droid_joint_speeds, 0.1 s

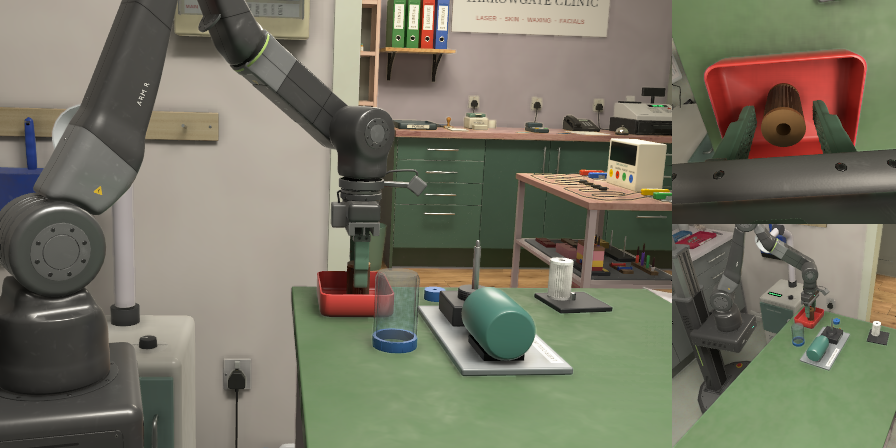R joints -18 32 93 0 54 -149, 510 82 48, 0 0 -100, -21 -98 0, 54. Torso joints 412. Camera 136 -1023 352, 28 94 -19, 96 -28 3

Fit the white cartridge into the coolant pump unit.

[0.03, -0.22, -0.27, 0.00, 0.49, -0.03, 0.51, 0.000]
